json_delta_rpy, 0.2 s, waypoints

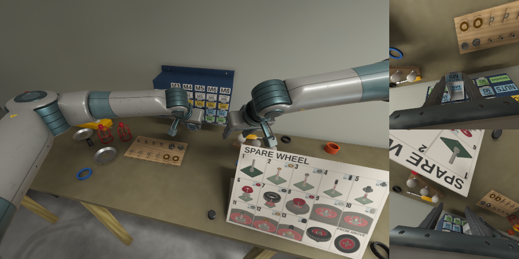R 566 -197 220, 49 3 -87, -5 100 0, 68. L 698 -44 170, 54 -22 -81, 37 93 -1, 51. Base. Head -5 40. Camera 141 -8 619, 76 -6 -65, -8 -100 0

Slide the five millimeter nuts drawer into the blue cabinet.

{"right": {"position": {"x": 0.0, "y": -0.2, "z": 0.0}}, "left": {"position": {"x": 6.4, "y": 0.7, "z": -3.1}, "rotation": {"roll": 0.1, "pitch": 0.0, "yaw": -0.1}, "grip": 0.31}}
